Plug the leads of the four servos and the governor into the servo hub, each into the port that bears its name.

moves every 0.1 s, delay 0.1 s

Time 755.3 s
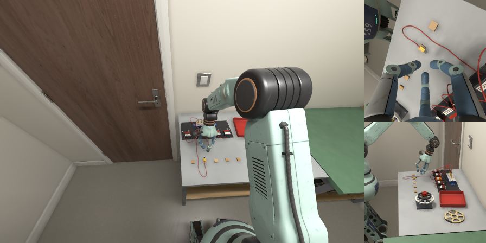C548 R536656339502591459497541591023t500481647i517510646m483510647e544537303

R498511490499498501500
R499507494499499500500
hold
hold
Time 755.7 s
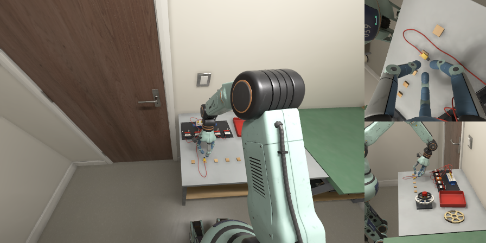C548 R536660335503591458495542590023t500481647i517510646m483510647e543538304

hold
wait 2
R499502499t500505500i496498500m505497500
R497504497
R496505497t500505500i496498500m505497500
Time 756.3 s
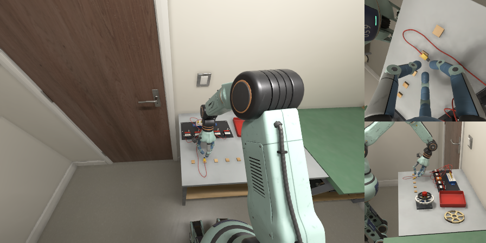C548 R535661335503591458495542590018t500483647i515509646m485509647e543538304

R497505498t500505500i496498500m505497500
R497505498t500504500i496498500
R497505497t500501500i498499500m501499499
R498505497t500505498i494496497m507496496
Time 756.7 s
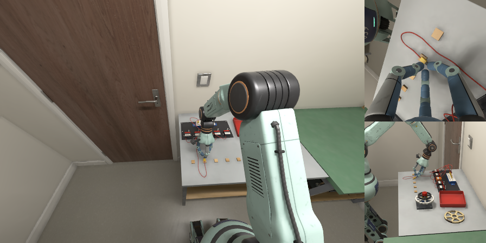C548 R534663334503591458495542590007t500489647i511507647m490506647e542539305

R500506497t500501500i498499500m501500500
R501506498
R500505499
R500502496
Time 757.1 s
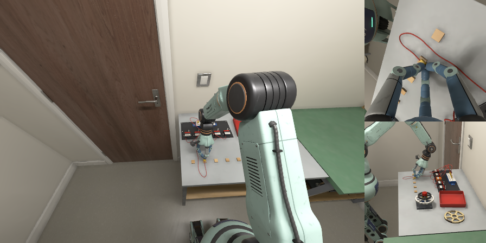C548 R533665333503591458495542590004t500490647i509505646m492505647e542540306

R500500492
R499500491
R499501491
R499500491
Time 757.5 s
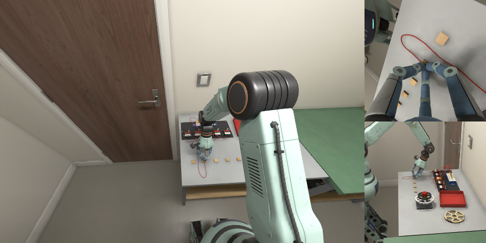C548 R533666330503591458495542591004t500490647i509505646m492505647e541539305

R499500490
R499500491
R499500492m499500500
R500500495
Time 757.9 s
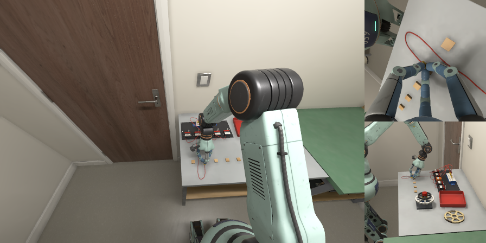C548 R533666326503591458495542591004t500490647i509505647m492505647e541537303

hold
R500500500
hold
hold
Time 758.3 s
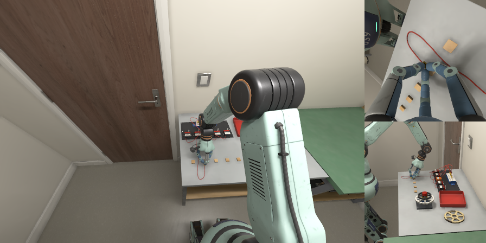C548 R533666325503591458495542590005t500490647i509505647m491505647e541537303

Rt500488499i508504500m493504500
Rt500487499
Rt500485500
Rt500481501
Rt500479501
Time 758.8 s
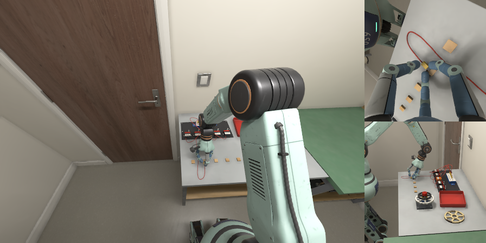C548 R533666325503591458495542590022t500477646i515509646m485509647e541537303

Rt500479500m499501500
hold
hold
hold
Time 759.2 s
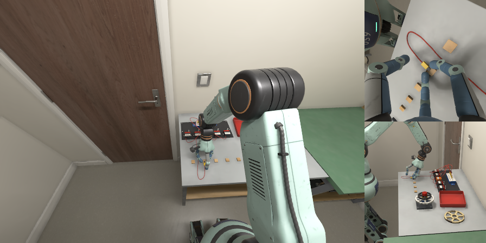C548 R533666325503591458495542590040t500453647i516509647m484509647e541537303

hold
R500501497505502500500
R500501493510505500500
R499501491512506500500m498501501
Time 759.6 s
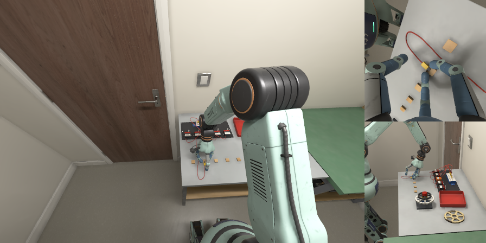C548 R533666324502593463497537593041t500451647i516509647m484509646e541536301

R499501492512505500500m497502501
R500500493512505500500m499501501
R500500493512505500500
R500502494507503500500m501499500
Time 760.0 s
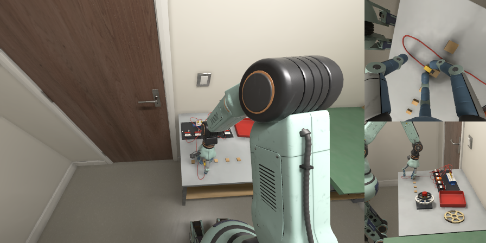C548 R533666321499598480505520598043t500451647i516509647m482510647e542529294

R500503496
R500504499
hold
R500501500
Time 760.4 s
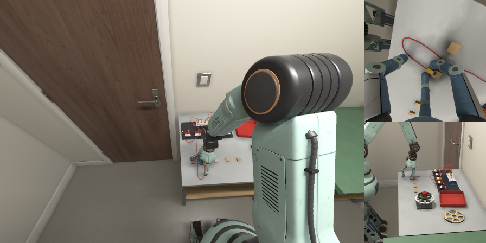C548 R533668320499599484506516599042t500451647i517509647m483510647e542527292

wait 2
Ri497498500m504498499
Rm507496499
Rm505497499
Rm501499500
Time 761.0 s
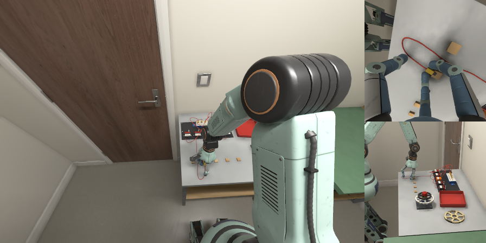C548 R532668320499599484506516599039t500451647i515508647m486508646e542527293

Ri499500500m499501500
Rm498502501
Rm499501500
hold
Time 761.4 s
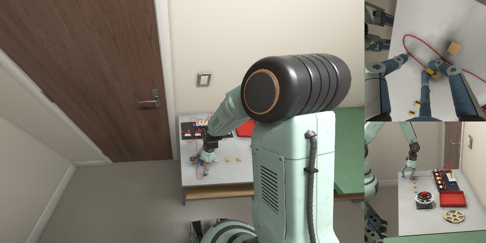C548 R532668320499599484506516599037t500451647i514508647m487507647e542527293

hold
Ri497498500m503498500
hold
Ri497498500
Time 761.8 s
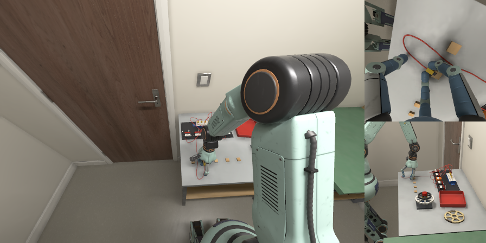C548 R532668320499599484506516599037t500451647i513508647m487508647e542527293

Ri495498499m505498499
Ri493497498m507498499
Ri492497497m508498498
Ri491498496m510498497
